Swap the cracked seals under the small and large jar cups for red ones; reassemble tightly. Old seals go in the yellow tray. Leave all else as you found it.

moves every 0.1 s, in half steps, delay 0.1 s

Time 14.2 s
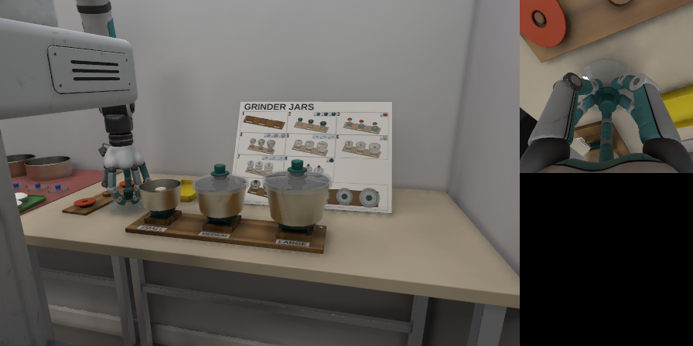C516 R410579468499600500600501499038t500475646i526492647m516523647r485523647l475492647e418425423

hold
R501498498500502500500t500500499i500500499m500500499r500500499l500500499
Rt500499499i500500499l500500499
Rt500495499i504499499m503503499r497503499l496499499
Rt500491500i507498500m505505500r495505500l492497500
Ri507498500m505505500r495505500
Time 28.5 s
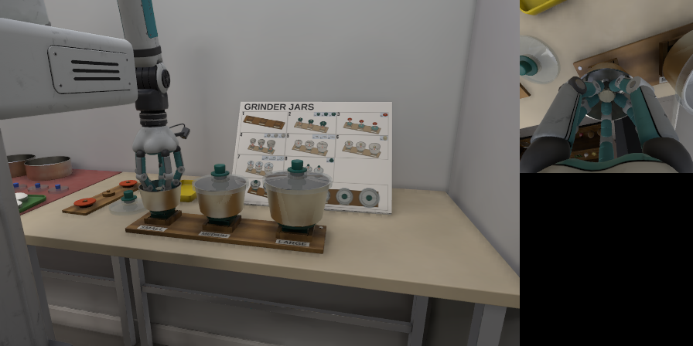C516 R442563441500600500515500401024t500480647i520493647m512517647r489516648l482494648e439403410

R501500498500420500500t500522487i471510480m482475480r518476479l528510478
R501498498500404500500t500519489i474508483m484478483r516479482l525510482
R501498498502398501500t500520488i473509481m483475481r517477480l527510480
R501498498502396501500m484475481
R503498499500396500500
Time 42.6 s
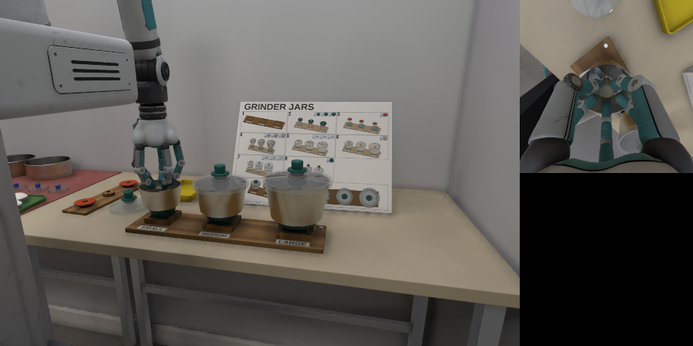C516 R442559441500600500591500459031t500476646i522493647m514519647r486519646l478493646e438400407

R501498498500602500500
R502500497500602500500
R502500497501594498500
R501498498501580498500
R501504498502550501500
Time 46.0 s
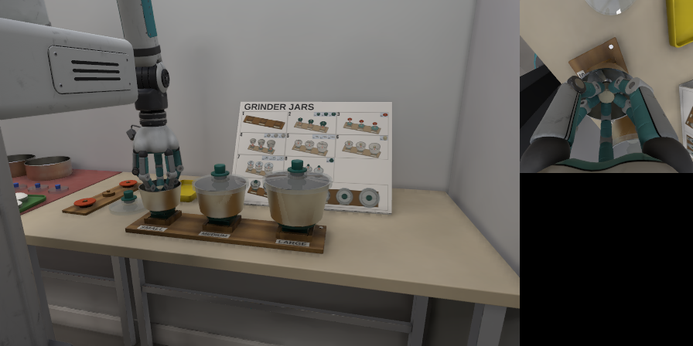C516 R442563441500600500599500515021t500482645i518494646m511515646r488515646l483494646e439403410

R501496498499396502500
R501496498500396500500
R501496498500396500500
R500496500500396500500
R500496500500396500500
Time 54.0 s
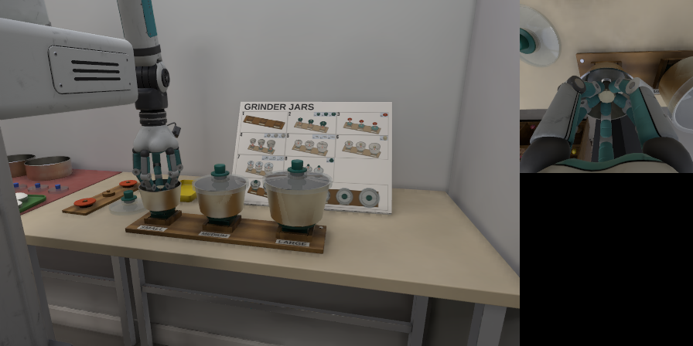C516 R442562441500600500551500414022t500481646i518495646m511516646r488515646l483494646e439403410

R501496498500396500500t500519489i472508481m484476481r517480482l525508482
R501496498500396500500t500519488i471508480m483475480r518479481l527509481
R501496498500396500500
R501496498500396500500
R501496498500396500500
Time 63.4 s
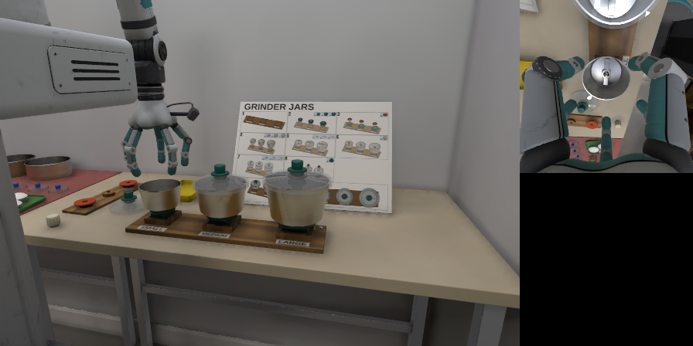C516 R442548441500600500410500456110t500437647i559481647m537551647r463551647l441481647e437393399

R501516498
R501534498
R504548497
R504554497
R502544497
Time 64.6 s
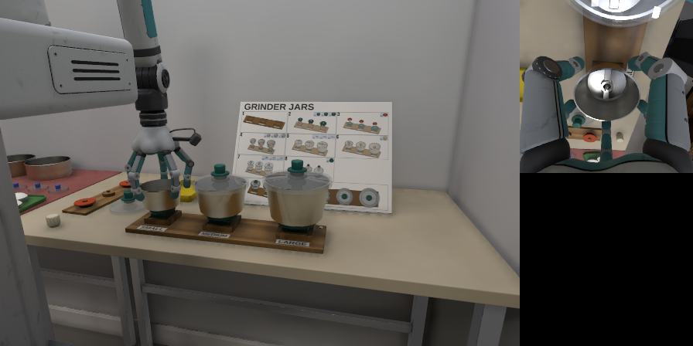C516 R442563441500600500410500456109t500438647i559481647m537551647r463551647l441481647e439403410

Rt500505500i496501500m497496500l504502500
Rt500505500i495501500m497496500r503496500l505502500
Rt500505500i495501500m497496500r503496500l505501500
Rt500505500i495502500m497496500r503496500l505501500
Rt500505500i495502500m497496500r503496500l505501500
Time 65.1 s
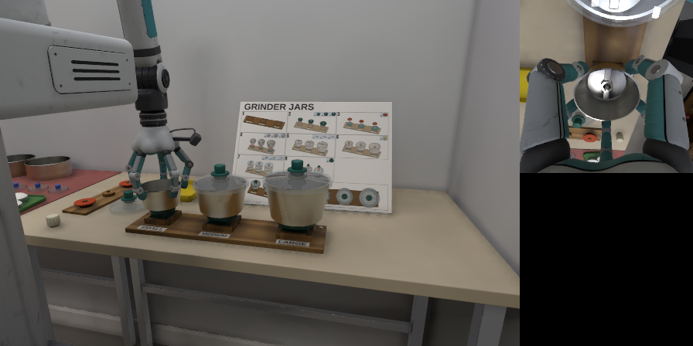C516 R442563441500600500410500456095t500446647i553483647m533545647r467545647l448483647e439403410

Rt500499500i500501500m501500500r500500499l505502500
Rt500503499i496502499m497496499r503496499
Rt500510498i487504498m492488498r508489498l512504498
Rt500516497i478507496m486481496r513482496l520506496
Rt500517497i477507495m485480495r514480495l522507494
Rr514481495
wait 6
R501484498
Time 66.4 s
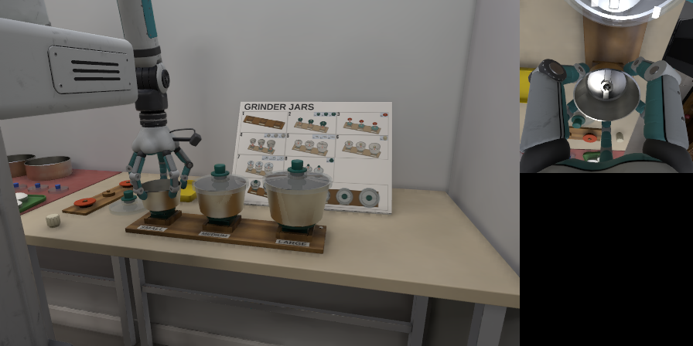C516 R442563441500600500410500456091t500447646i551483646m532544646r468543646l450484646e439403410

R501474498
R502464497
R502458497
R499452497
R497452498
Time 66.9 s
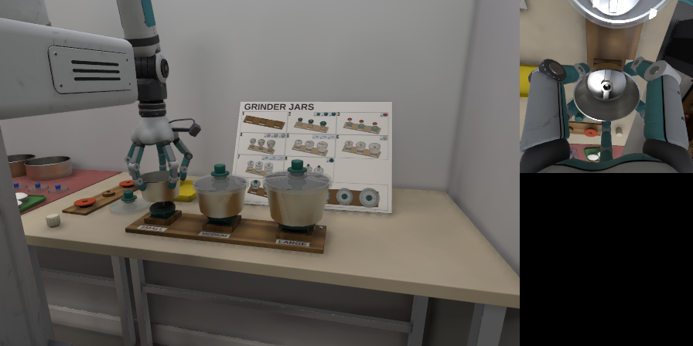C516 R442555441500600500410501456091t500447646i551483646m532544646r468543646l450484646e438396403

R486456497
R475462495
R463478493
R454496492
R441508490
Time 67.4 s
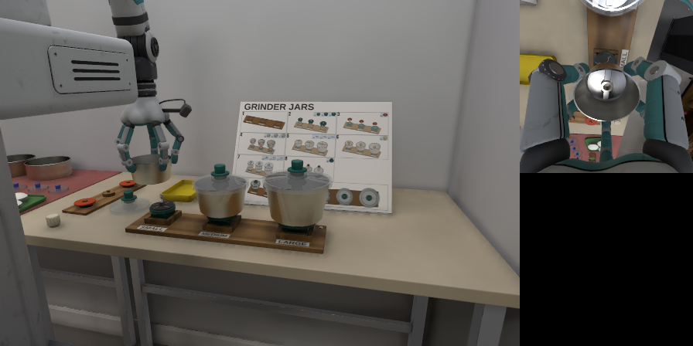C516 R435547440501600500410501456091t500447646i551483646m532544646r468543646l450484646e432391398

R431516489
R422520488
R420522487
R425528490
R433538488m487480495r515482495l521508495
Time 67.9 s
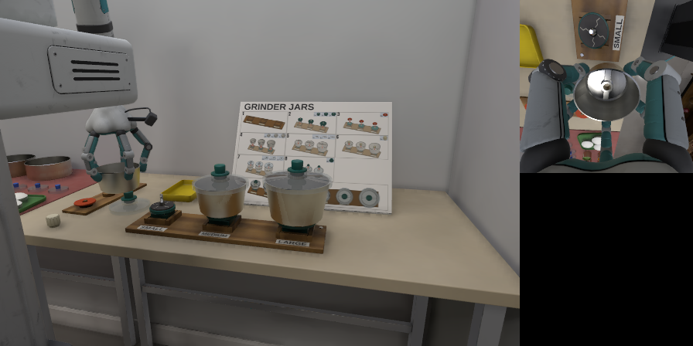C516 R415552438501600500410501456091t500447646i551483646m532544646r468543646l450484646e420396402

R446550490
R458560493
R475560495
R489554496
R497540496
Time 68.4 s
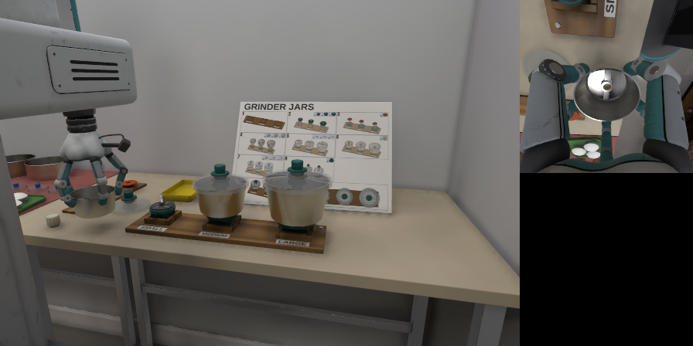C516 R403568436501600500410501456091t500447646i551483646m532544646r469543646l450484646e410408411

R499528497
R501518498
R501512498
hold
hold
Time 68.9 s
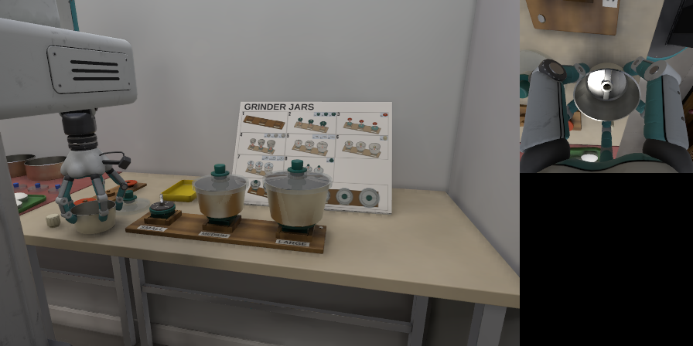C516 R403575436500600500410500456091t500447646i551483646m532544646r469543646l450484646e409413415

Rm486481495l522506495
hold
R501498498t500512498i483506497m489486497r511486497l516505497
Rt500504499i494502499m496495499r504495499l506502499
Rt500499500i500499500m501500500r500501500l499500500
Ri501500500
Rt500499500m501500500r500501500l499500500
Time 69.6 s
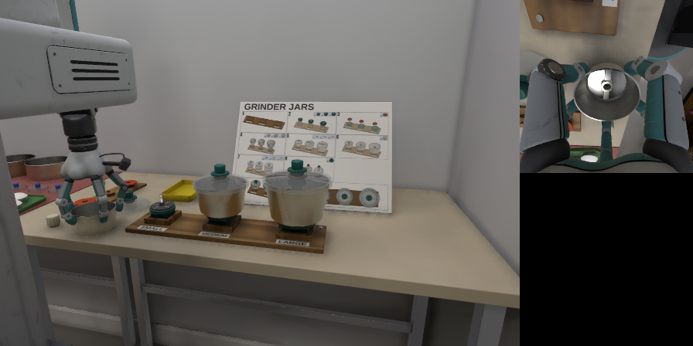C516 R403575436500600500410500456095t500445646i553483647m534545646r468545646l448483647e409413415

Ri501500500m500501500
Rt500497500i502499500m501502500r498502500l498499500
Rt500493500i506498500m504506500r496505500l493498500
Rt500492500i507498500m504507500r495507500l491497500
Rm503504500r496504500l494498500
Ri502499500m501501500r498502500
hold
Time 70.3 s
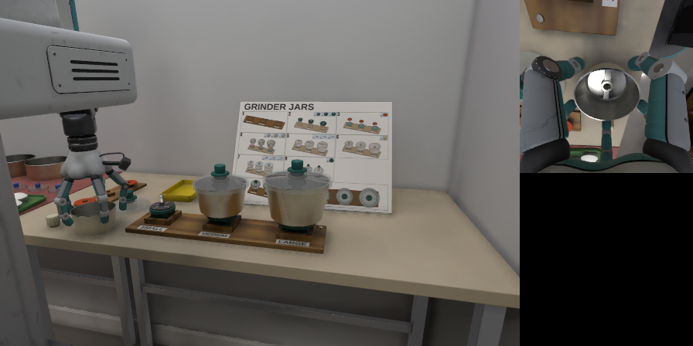C516 R403575436500600500410500456110t500437646i560480647m537551647r463551646l440481647e409413415

hold
R501496498
R501494498
R502482497
R502470497
R503466499
R503470499
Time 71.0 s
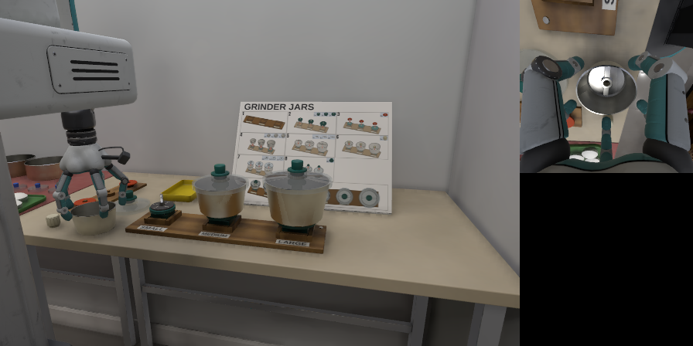C516 R403570436500600500410501456110t500437646i560480647m537551647r463551646l440481647e410409412

R501482498
hold
R501498498
hold
R501494498t500503500i499501500m499499500r501498500l502500500
R501480498500506500500t500506500i495502500m497496500r503496500l505501500
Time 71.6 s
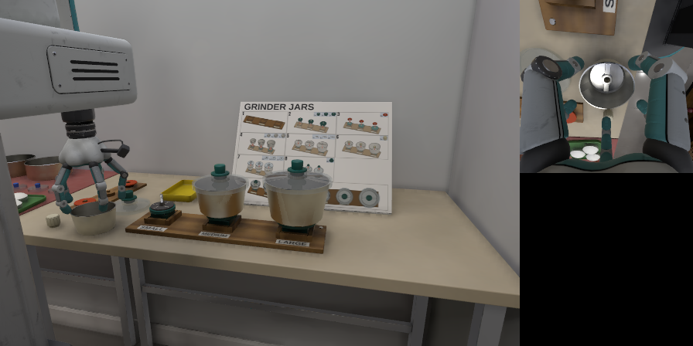C516 R403568436500600500410500456110t500437646i560480647m537551647r463551646l440481647e411407410

R505464498500514500500t500509500i492503500m495493500r505493500l508503500
R521448500500530500500t500511500i490504500m493491500r506491500l510503500
R540442502500546500500t500511500i489504500m493491500r507490500l511504500
R562458505500564500500t500511500i489504500m493490500r507490500l511504500
R577482506500576500500t500510500i489503500m493491500r507491500l511503500
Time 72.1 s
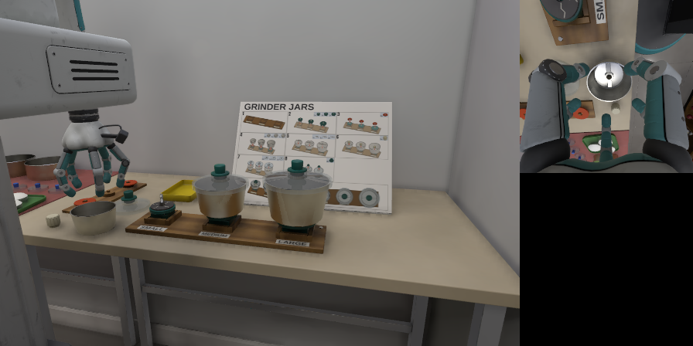C516 R409556437500600500402500482085t500451646i548485647m530541647r470541647l452484647e418397403

R591498510500582500500t500504499i494502499m496495499r504495499l506502499
R600506510500586500500t500501500i499500500m499500500r501500500l501500500
R600510510500584500500t500502500i498501500m499499500r501499500l502501500
R592508508500576500500t500503500i495502499m497496499r503496499l505502499
R570504505501558498500t500509498i486504496m492488496r508488496l514505496
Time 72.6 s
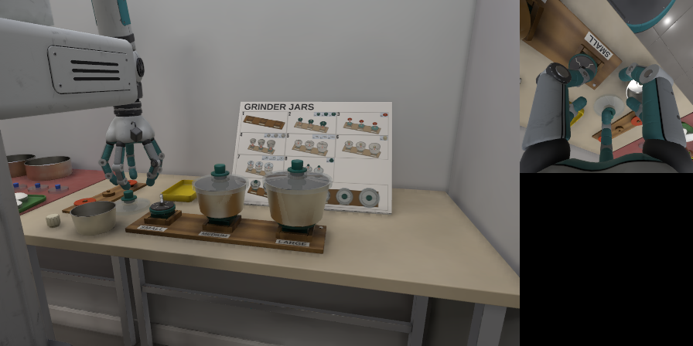C516 R434557440500600500418500557070t500458646i541487647m525535646r475535646l460487647e435399406

R546502503501538498500t500500501i499500500m499499500r500499500l501500500
R522502501500520500500t500498501l497499501
Rt500496501
hold
hold
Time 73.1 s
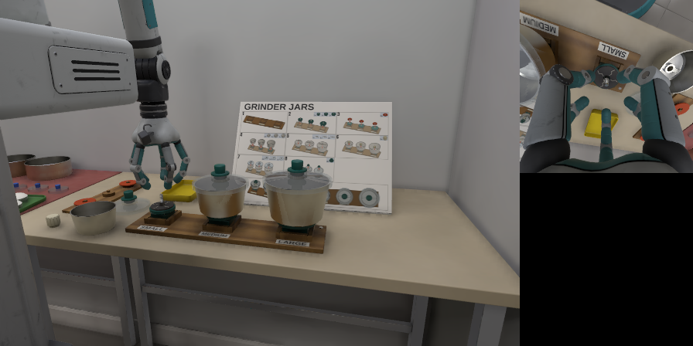C516 R442558441499600500435500576065t500459647i538488646m523533646r476532646l462488646e439400407

R501512498
R502528497
R500540496
R499546497501500498500
R499544497
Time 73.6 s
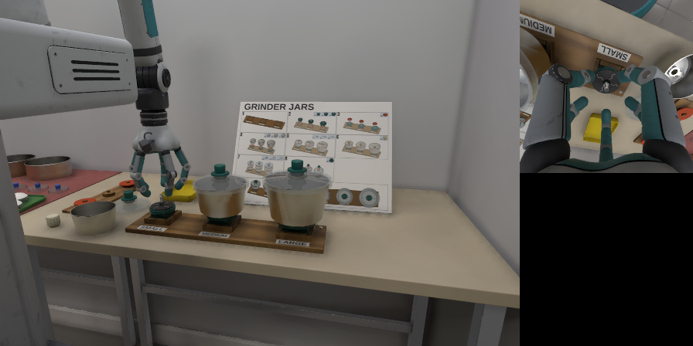C516 R442565441500600500435500576066t500459646i538487646m524533646r476533646l462488646e439406412

R502536497
R502524497
R501516498
R501508498
hold
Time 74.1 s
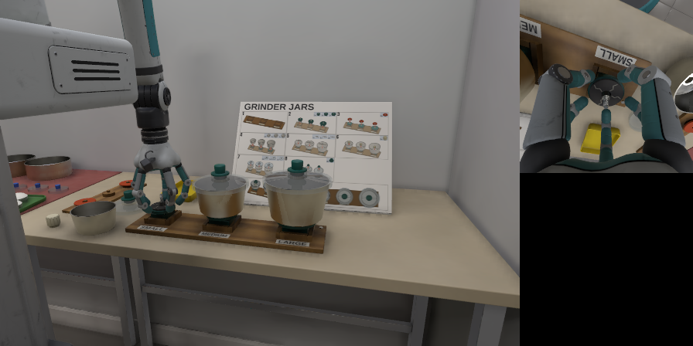C516 R442573441500600500435500576066t500459646i538487646m524533646r476533646l462488646e439412417

hold
Rt500501500i499500500m500499500r501500500l501500500
Rt500505500i496501500m498496500r503497500l504501500
hold
Rt500505500i496502500m498497500l504501500
Rt500505500i496502500m497497500r502497500l504501500
Rt500499500i496502500m497497500r502497500l504501500
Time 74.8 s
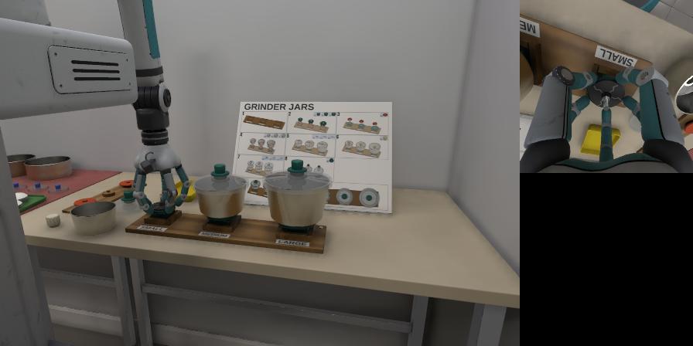C516 R442573441500600500435500576056t500464647i534489647m521529646r479530646l466489647e439412417

Rt500499500i501500500m497497500r502497500l499500500
Rt500503499i497501499m499498499r501498499l503501499
Rt500507498i492502497m496494497r504495498l508503497
Rt500508498r504494498
hold
Rm496495498
Ri493503498
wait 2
R501498498
hold
R501496498
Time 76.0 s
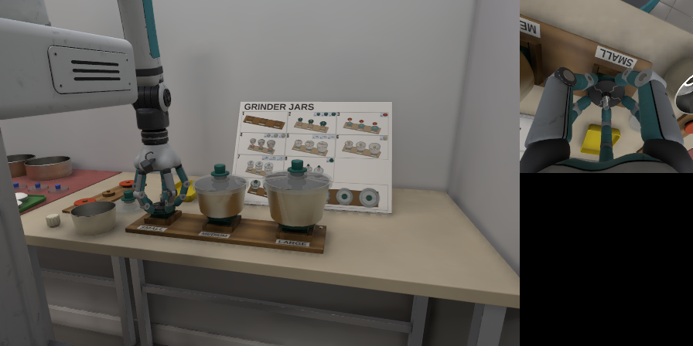C516 R442573441501600500435500576053t500466646i533490646m520528646r480528646l467489646e439412417

R501492498
R501488498m495495498r504494497
R501486498i492502497m495494497r505494497l508503497
R501484498
R501482498
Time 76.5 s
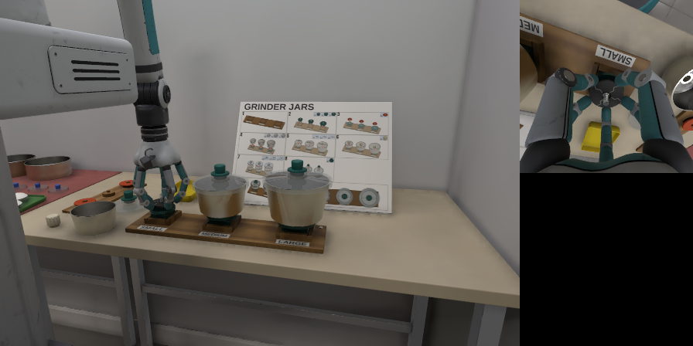C516 R442570441500600500435500576052t500466646i532490646m519528645r480527646l468490646e439409415

R501478498
R501472498500498500500
R503460499
R503450504499496502500
R503450520500492500500
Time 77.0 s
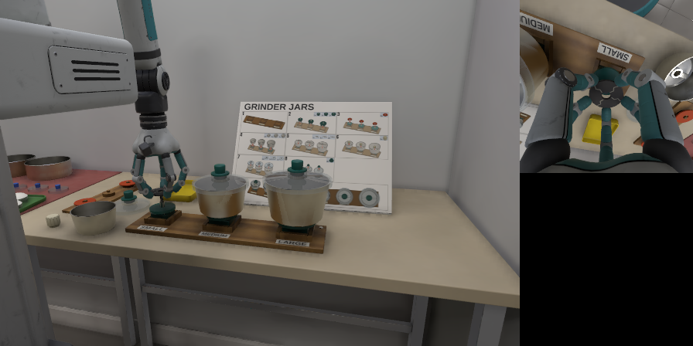C516 R442561442500600500434500575051t500466646i532490646m519527645r480527646l468490646e439402409

R503458539500490500500
R504478555500490500500
R506496567500490500500
R506508586500488500500
R509510599500488500500
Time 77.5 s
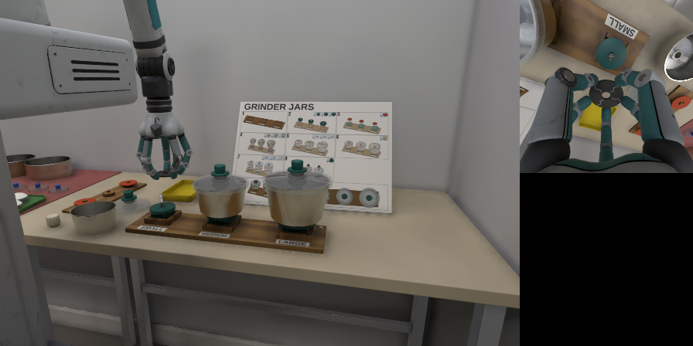C516 R443557459500600499426501568051t500466646i532490646m519527645r480527646l468490646e438404411

R508510603502486501500
R509510606502486501500
R509512606502486501500t500506498i493502498m497494499r506495498l507504498
R507512605502486501500
R506510595503488499500
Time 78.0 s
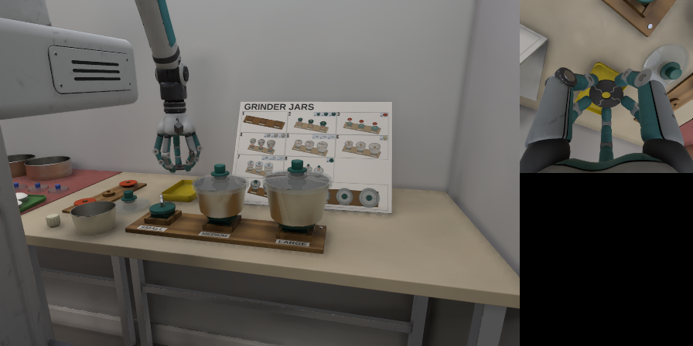C516 R444560488500600499418500557052t500467646i532490646m520528646r481528646l468491646e438421422

R506506584503490499500m495494498r505493497l507502498
R505504560500492500500
R504502537500494500500
R504500518
hold
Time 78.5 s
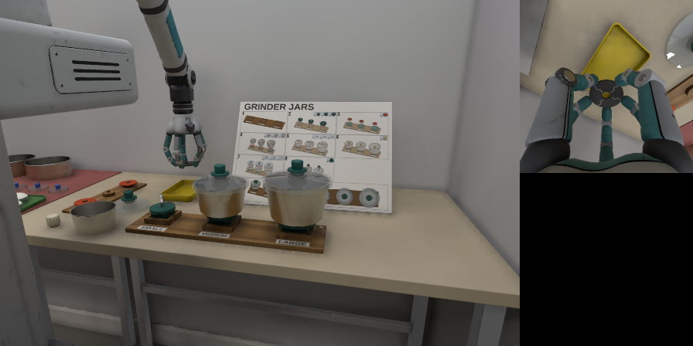C516 R445562503500600499414501552052t500467646i532490646m520528646r481528646l468490646e438432427

R501498498503500499500
hold
hold
R503514499
R504532500
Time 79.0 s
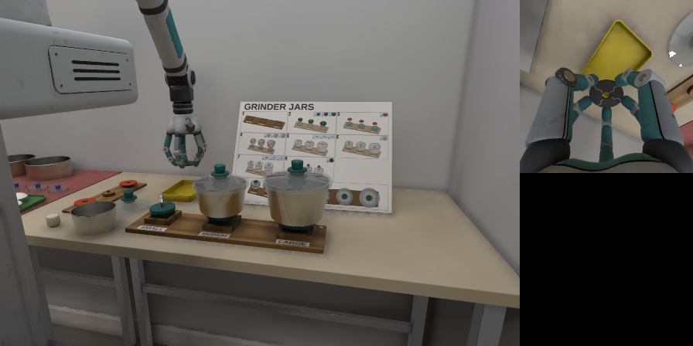C516 R445563504501600500414501552052t500467646i532490646m520528646r481528646l468490646e438433427

R504548500i493503498m495494497
R504556500
R503554499
R503544499
R501530498
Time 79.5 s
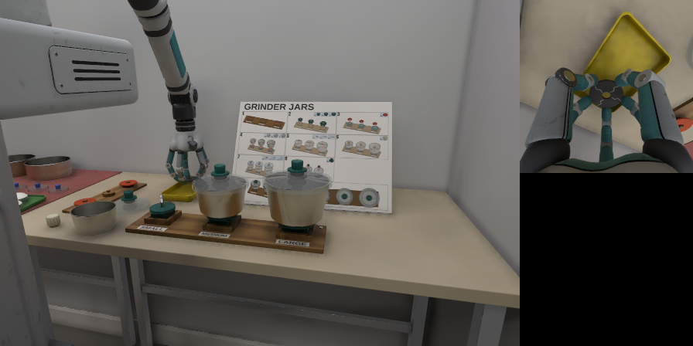C516 R446577504501600500414501552052t500467646i532491646m519528646r480528646l468490646e439444431

R501520498
R501508498
hold
hold
hold
Rt500503499i496501499m497497499r503497499l503502499
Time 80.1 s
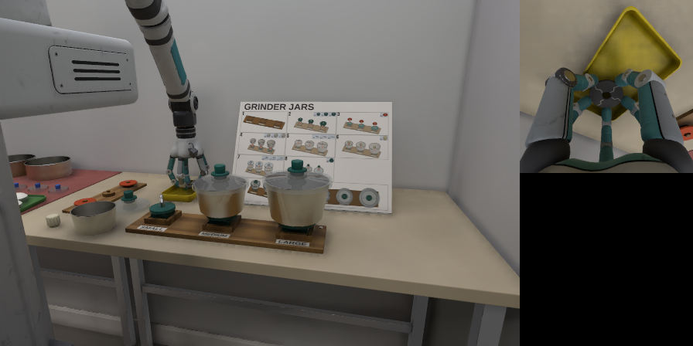C516 R446580504501600500414501552052t500467646i532491646m519528646r480528646l468490646e439447431

R501496498t500501500i499500500m500499500r500499500l501500500
R501494498t500499500i501500500m500501500r500501500l499500500
R502494497t500499500m501501500r500501500
R502494497t500499500i501500500r500501500l499500500
R501496498t500499500i501500500m501501500r499501500
Rt500497500i503499500m501502500r498502500l497499500
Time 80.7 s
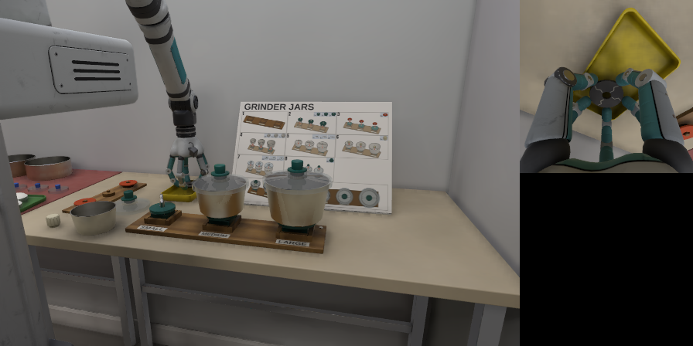C516 R446580504501600500414501552055t500465647i534491647m521530647r479530646l466490646e439446431

Rl498499500
Ri502499500m501501500r499501500
Rt500499500i501499500l499499500
R502494497t500498500i501498500m502501500r499501500l498499500
R502480497i502498500l498499500
